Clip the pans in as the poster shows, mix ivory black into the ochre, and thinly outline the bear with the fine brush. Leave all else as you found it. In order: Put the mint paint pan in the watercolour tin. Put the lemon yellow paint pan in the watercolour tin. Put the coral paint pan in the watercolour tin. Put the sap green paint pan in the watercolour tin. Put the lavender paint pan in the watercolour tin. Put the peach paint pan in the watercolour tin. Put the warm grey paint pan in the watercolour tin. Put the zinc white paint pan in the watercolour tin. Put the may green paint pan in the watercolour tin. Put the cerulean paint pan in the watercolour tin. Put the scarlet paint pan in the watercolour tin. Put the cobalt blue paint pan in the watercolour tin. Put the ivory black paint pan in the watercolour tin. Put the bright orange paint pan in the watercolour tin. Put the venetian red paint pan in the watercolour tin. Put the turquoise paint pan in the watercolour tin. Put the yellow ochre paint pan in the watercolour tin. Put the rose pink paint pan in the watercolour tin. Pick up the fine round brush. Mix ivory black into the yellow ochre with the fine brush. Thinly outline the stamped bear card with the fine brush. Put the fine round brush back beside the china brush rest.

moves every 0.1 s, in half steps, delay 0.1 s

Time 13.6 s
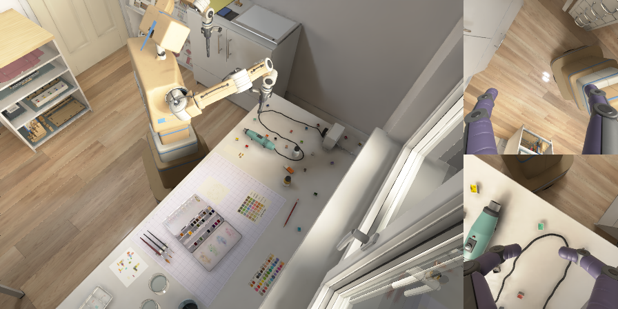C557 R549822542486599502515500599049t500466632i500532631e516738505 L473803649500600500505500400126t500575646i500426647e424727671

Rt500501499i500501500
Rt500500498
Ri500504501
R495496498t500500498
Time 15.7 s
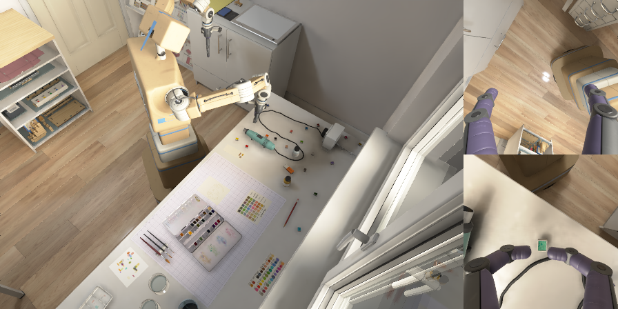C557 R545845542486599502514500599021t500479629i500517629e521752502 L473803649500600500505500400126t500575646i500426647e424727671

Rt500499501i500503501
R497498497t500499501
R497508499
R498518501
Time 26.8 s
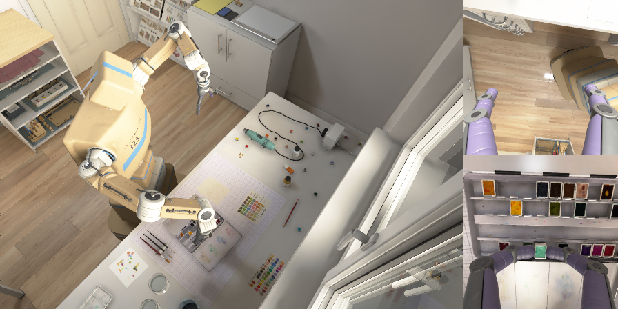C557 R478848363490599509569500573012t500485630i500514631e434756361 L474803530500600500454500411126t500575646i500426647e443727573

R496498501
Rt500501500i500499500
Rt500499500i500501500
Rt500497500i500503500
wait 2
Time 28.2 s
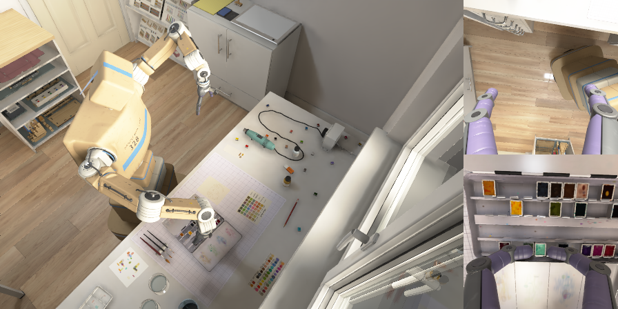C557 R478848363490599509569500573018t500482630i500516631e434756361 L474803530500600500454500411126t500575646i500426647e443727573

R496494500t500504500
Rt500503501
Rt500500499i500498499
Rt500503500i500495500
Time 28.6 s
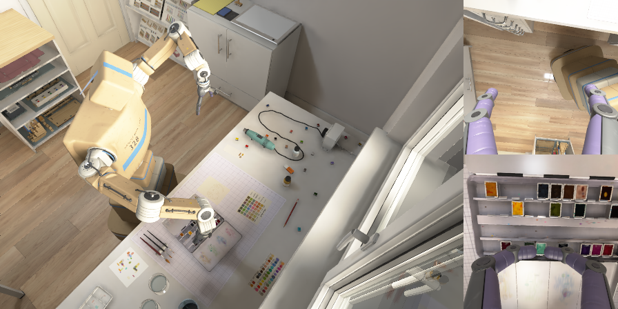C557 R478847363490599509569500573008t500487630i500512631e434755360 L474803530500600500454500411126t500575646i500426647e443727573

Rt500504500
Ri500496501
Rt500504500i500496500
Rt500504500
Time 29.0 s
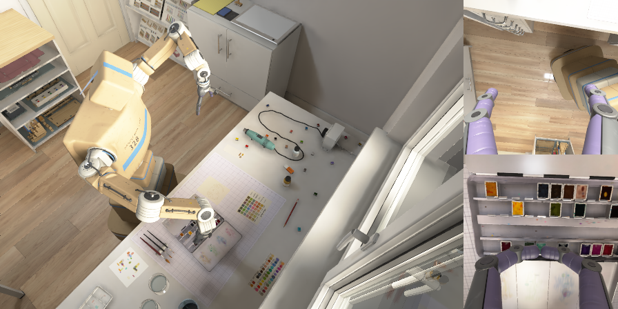C557 R478847363490599509569500573000t500491630i500507631e434755360 L474803530500600500454500411126t500575646i500426647e443727573

R496498501t500504500
R496502501t500501499i500497498
R496506501t500501498i500495497
R496506501
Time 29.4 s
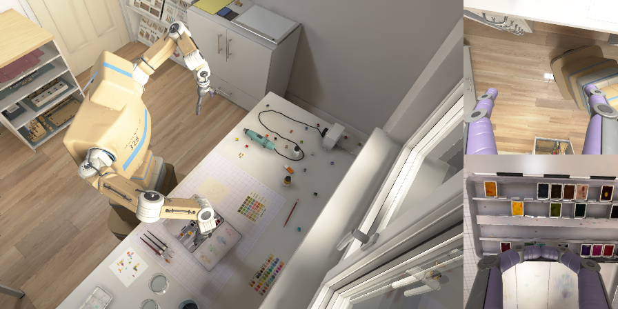C557 R478847363490599509569500573000t500493630i500506631e434755360 L474803530500600500454500411126t500575646i500426647e443727573

R496504501t500502498i500494497
Rt500504498i500493496
Ri500493497
hold
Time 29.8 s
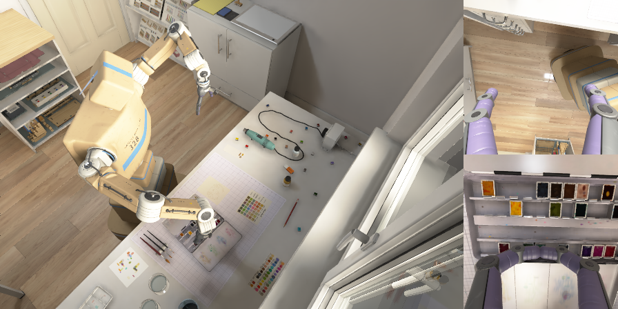C557 R478848363490599509569500573000t500493629i500505630e434756360 L474803530500600500454500411126t500575646i500426647e443727573

hold
R496492500t500503499i500495498
R496482500t500499500i500500499
R496474500t500496500i500505500
R496472501t500495500i500507500
R496476501t500494500i500508500
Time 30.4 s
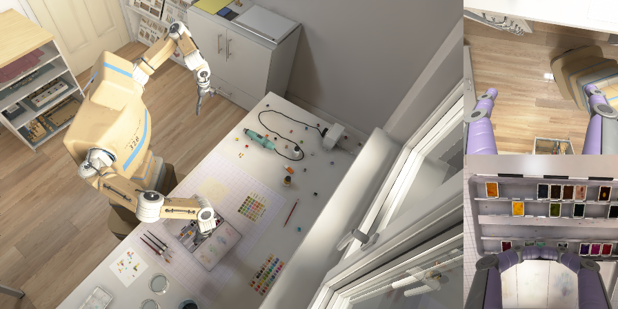C557 R478846363490599509569500573000t500491630i500506630e433754360 L474803530500600500454500411126t500575646i500426647e443727573

R496476501i500506500
R496478501t500496500i500505500
R496480501
R496488500
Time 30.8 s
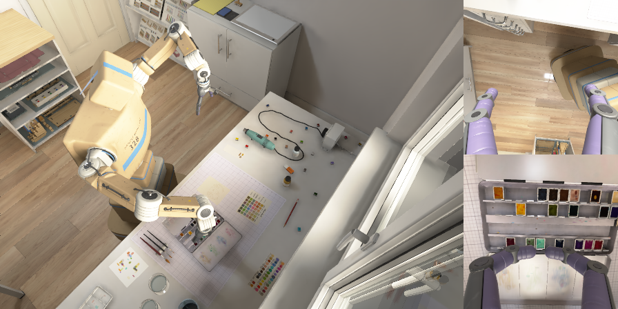C557 R478841363490599509569500573012t500485630i500514630e433752360 L474803530500600500454500411126t500575646i500426647e443727573

hold
hold
hold
B499500502
R496496501 B498501510
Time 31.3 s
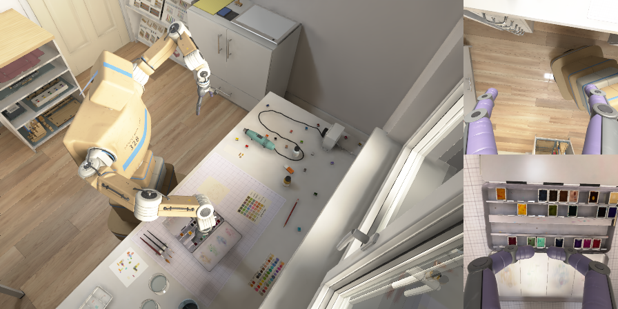C557 R478840363490599509569500573015t500484630i500516630e433751360 L474803530500600500454500411126t500575646i500426647e443727573

B496504522
B494506534
B493507544
B491509555
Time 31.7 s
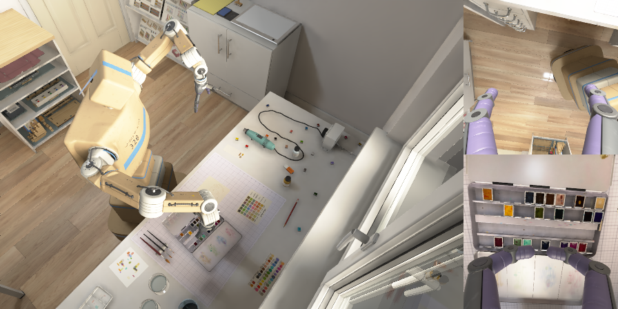C557 R482840370490599509565500576015t500484630i500516630e437751365 L469803537500600500459500409126t500575646i500426647e436727579

B489511564
B487512572
B486512577
B486513582
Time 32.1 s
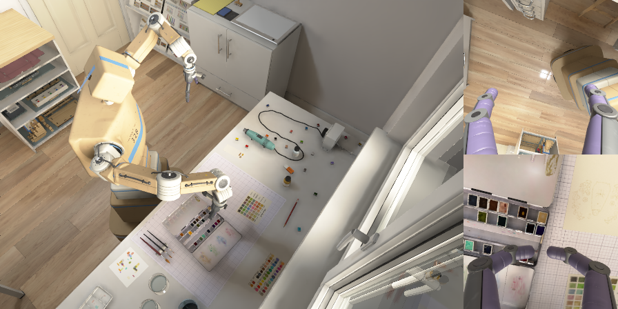C557 R494840396488599507550500586015t500484630i500516630e451751382 L452803557500600500476500403126t500575646i500426647e412727593

B485514584
B485514582
B485513582
B486513580
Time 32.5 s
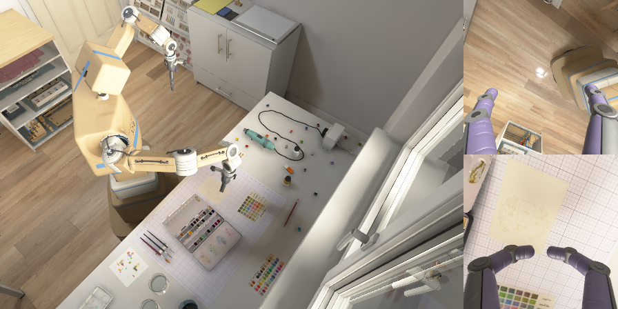C557 R502840432487599504529500596015t500484630i500516630e463751408 L424803579500600500499500400126t500575646i500426647e377727604

B487512574
B489511565
B490509556
B492508548
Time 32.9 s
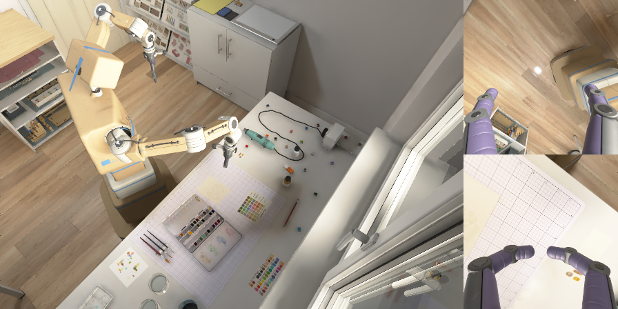C557 R502840465487599501508500600015t500484630i500516630e469751434 L395803593500600500520500402126t500575646i500426647e344727607

B494506536
B496504525
B497502513
hold
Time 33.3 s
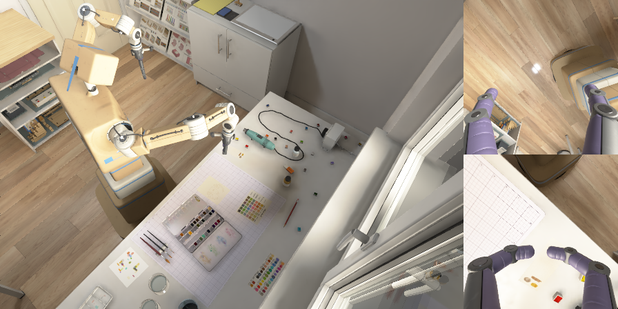C557 R500840483487599499497500600015t500484630i500516630e470751448 L378803598500600500531500405126t500575646i500426647e326727606

hold
hold
hold
hold
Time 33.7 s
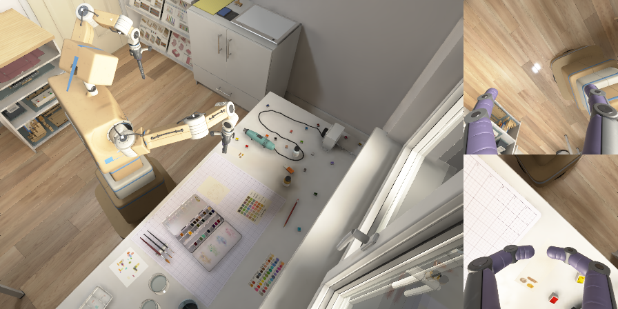C557 R499840484486599499496500600015t500484630i500516630e470751449 L377803598500600500531500405126t500575646i500426647e325727606

R499498503501488497500
R502498506502474495500i500501500
R506498509503464492500
R507498508503462492500
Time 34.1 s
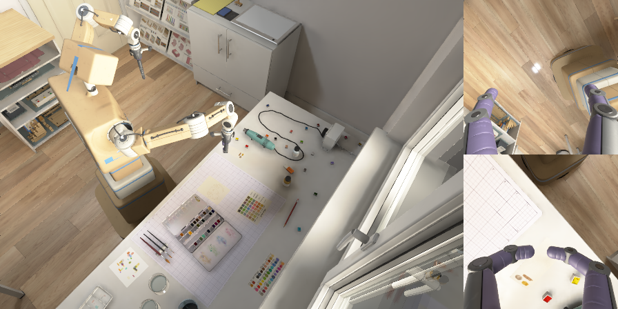C557 R500840484489599499485499599016t500483630i500516630e470751449 L377803598500600500531500405126t500575646i500426647e325727606

R506498510503462492500
R506498509501460493500t500499500
R506498509501460493500e499508513
R507498508501462493500e499514513
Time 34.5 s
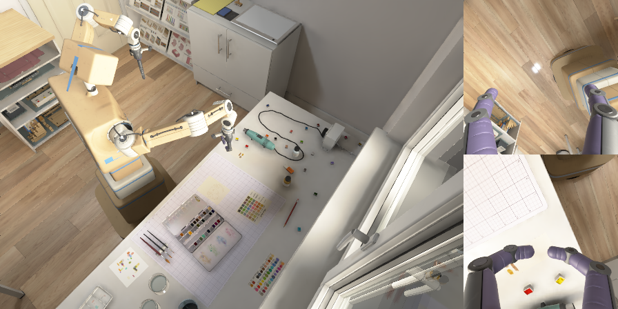C557 R502840487494600498458499591017t500483630i500517630e469749451 L377803598500600500531500405126t500575646i500426647e325727606

R507500508501462493500
R506498510499460492500i500501500
R506498510499460492500
R506498510499460492500e494506517
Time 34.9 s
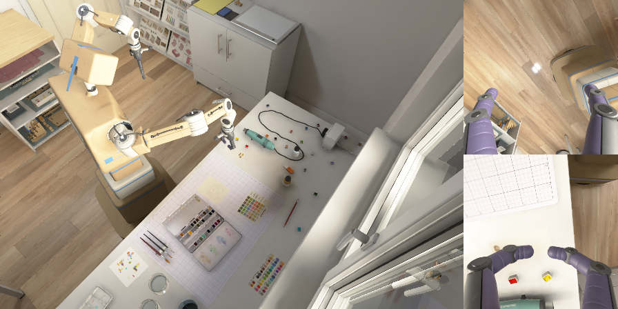C557 R504840489499600497434502575018t500482630i500517630e469750453 L377803598500600500531500405126t500575646i500426647e325727606

R507498508499460492500e496516512
R507498508498462494500t500499500e500510515
R507498508498462494500e498510516
R506498510497460493500
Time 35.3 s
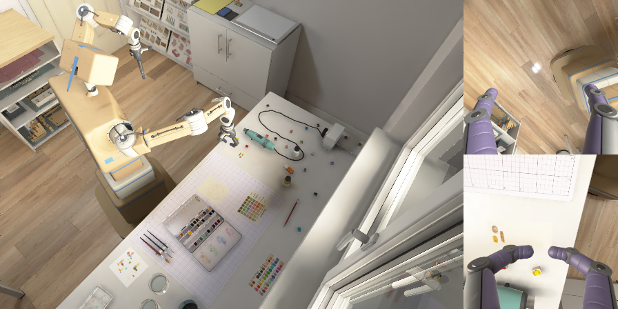C557 R507841491505600497416506554019t500482630i500518631e469751454 L377803598500600500531500405126t500575646i500426647e325727606

R506500509495460493500
R507498508495460493500i500501500
R506498510495462493500e497508519
R506498509495462493500e497514514
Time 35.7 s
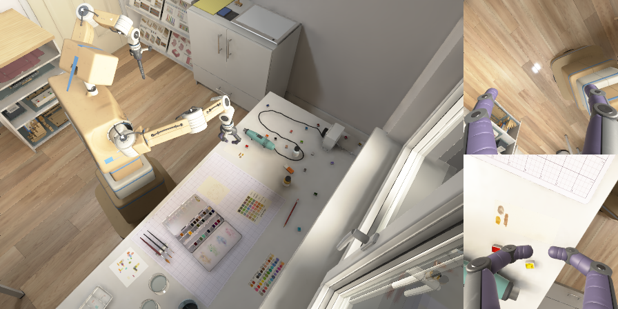C557 R509841494511599496404512524020t500482630i500518631e468752457 L377803598500600500531500405126t500575646i500426647e325727606

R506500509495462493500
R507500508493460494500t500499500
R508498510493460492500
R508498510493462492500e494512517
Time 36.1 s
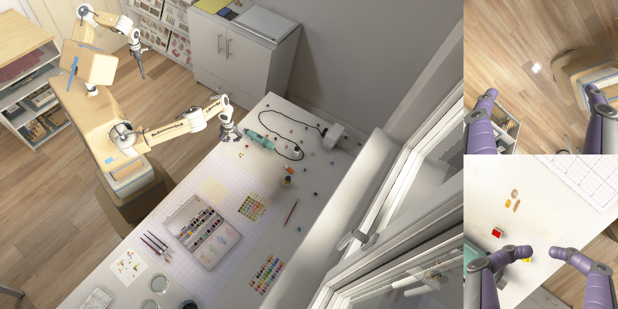C557 R511841495515599495401515499021t500481630i500518631e467752459 L377803598500600500531500405126t500575646i500426647e325727606

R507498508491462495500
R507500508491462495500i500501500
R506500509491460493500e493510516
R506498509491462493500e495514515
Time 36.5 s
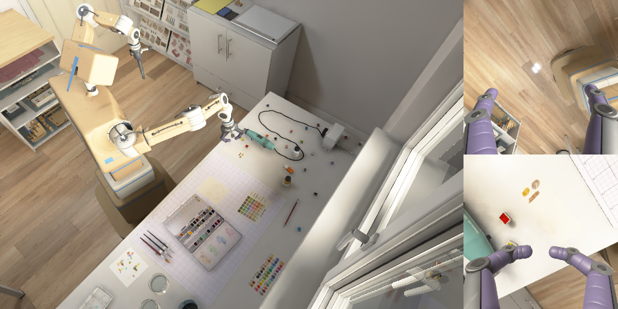C557 R513841498521598494406519472021t500481629i500519631e466753462 L377803598500600500531500405126t500575646i500426647e325727606

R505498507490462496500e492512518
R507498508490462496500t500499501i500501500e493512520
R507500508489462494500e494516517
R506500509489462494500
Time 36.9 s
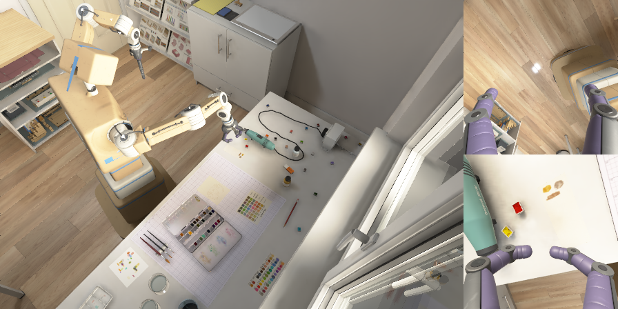C557 R515842500526596493418518446023t500480630i500520631e465755464 L377803598500600500531500405126t500575646i500426647e325727606

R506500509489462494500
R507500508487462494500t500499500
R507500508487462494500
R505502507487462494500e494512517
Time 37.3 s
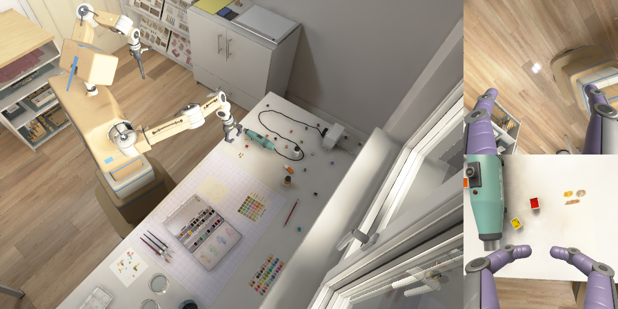C557 R517842502531595493436515424024t500479630i500520631e464756466 L377803598500600500531500405126t500575646i500426647e325727606

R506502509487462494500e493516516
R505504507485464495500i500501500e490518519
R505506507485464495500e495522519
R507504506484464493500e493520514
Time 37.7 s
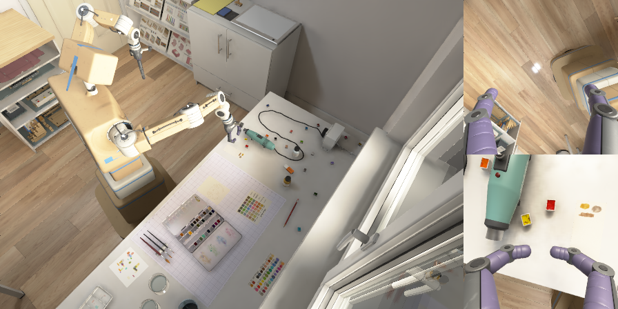C557 R519844504537593492459508409025t500479630i500520631e463758469 L377804598500600500531500405126t500575646i500426647e325727606

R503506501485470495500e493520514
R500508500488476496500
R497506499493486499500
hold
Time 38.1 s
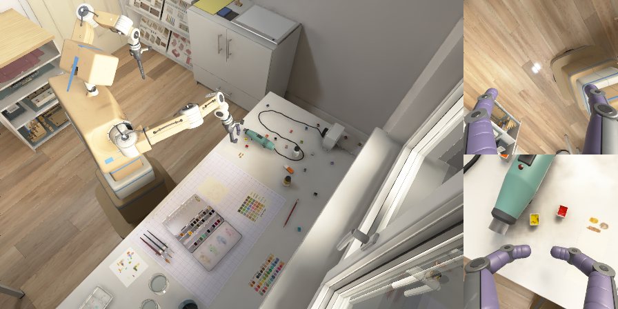C557 R520845505541591491479500402025t500479630i500521631e462761470 L377803598500600500531500405126t500575646i500426647e325727606

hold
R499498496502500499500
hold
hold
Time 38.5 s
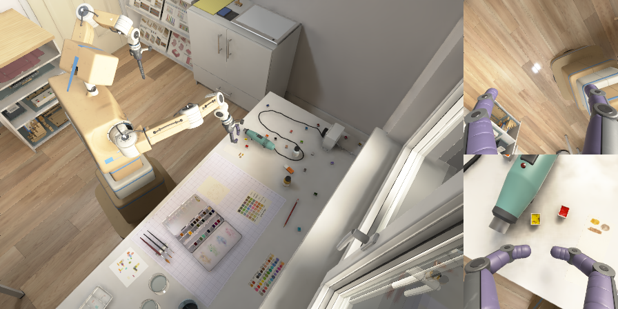C557 R520846505541591491480500402025t500479630i500521631e463761470 L377803598500600500531500405126t500575646i500426647e325727606

R497496497
hold
R499490496500494500500
R500480496500484500500
R503474497503474501500i500499500
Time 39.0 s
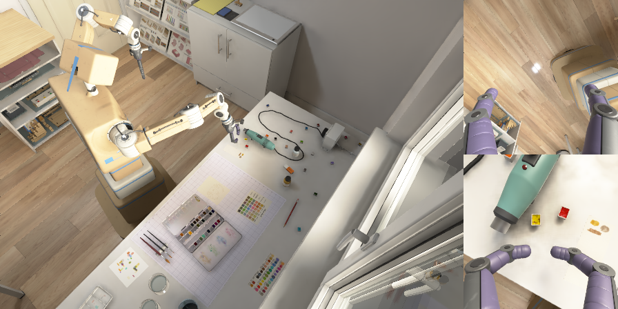C557 R520845505541591493483500402025t500479630i500521631e463760469 L377803598500600500531500405126t500575646i500426647e325727606

R509476496503468501500
R514482497503464501500t500501500
R518488497504466499500
R516494496504470499500
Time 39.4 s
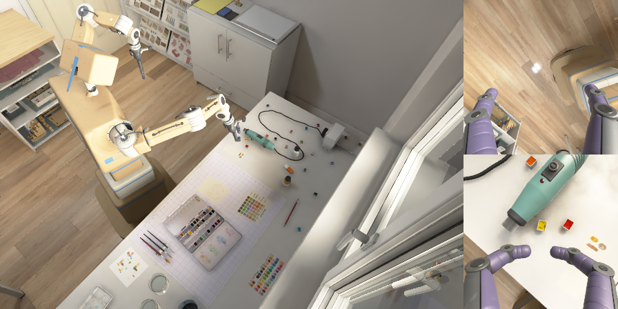C557 R523841505542591505508501400024t500480630i500520631e467754460 L377803598500600500531500405126t500575646i500426647e325727606

R514496497503474497500
R512498497501476497500i500499500e509510479 Le506498500
R510498498501480497500e509514484
R509498496501484497500e507516486
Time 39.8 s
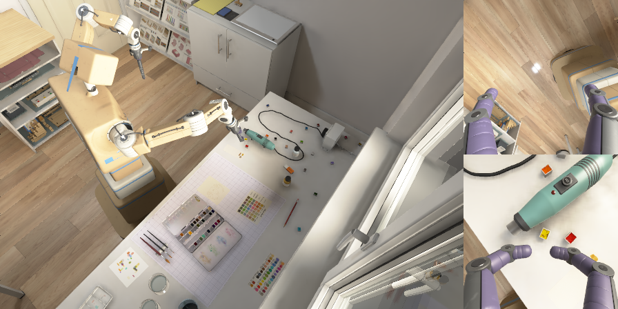C557 R526841505542590512523502403023t500480630i500520631e469754456 L377803598500600500531500405126t500575646i500426647e325727606

R506498500503484497500
R508498499503486497500t500501500
R506500498501486497500
R507498497501486497500
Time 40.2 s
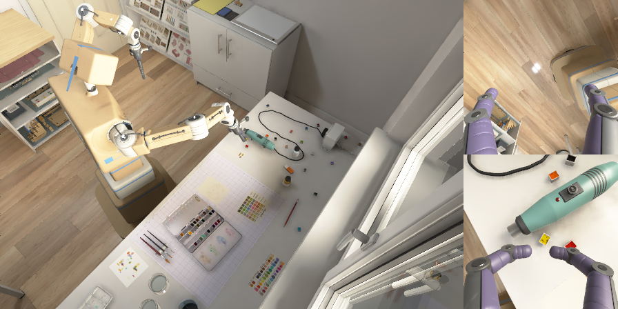C557 R528841506542589517534502406022t500480630i500519631e470756452 L377803598500600500531500405126t500575646i500426647e325727606

R506498498501486497500
R506498498503486497500e504510490
R506500498502488495500
R507500497500488496500
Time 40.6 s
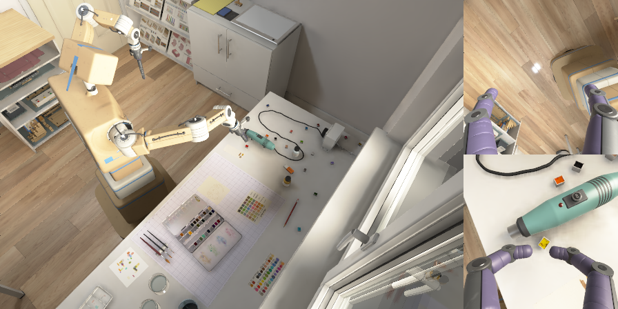C557 R529841506542588522543502410022t500481630i500519631e471756449 L377803598500600500531500405126t500575646i500426647e325727606

R506502498500486496500
R506500500502486495500i500499500
R506500498502486495500
R504502499501486497500
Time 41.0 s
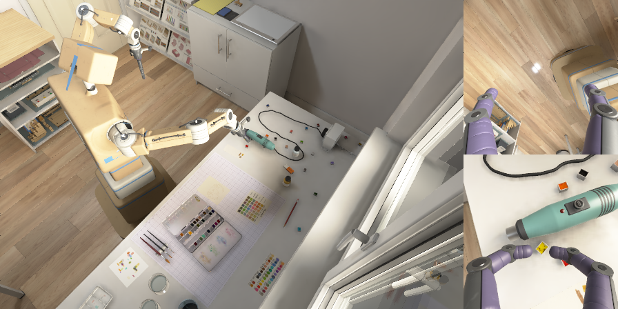C557 R531842506542587526551501414021t500481630i500519631e471757447 L377803598500600500531500405126t500575646i500426647e325726606

R504504499501488497500
R501506497500488496500
R501508497502488495500
R499506498
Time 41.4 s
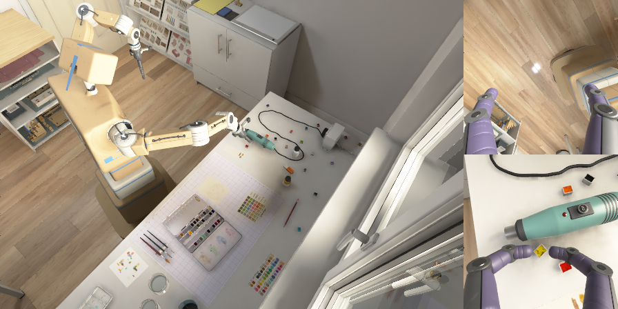C557 R532844506542586530559500419021t500481630i500518631e472758445 L377803598500600500531500405126t500575646i500426647e325726606

hold
R497498499500498500500
hold
R497496499
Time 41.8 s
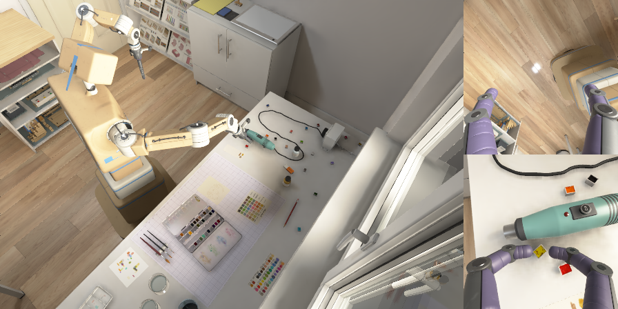C557 R532845506542585532561500421021t500481630i500518631e472759444 L377803598500600500531500405126t500575646i500426647e325726606

R497498499t500501499i500498499
R497500499
R497504499t500505500i500495500
R497504499
R497504499i500496501
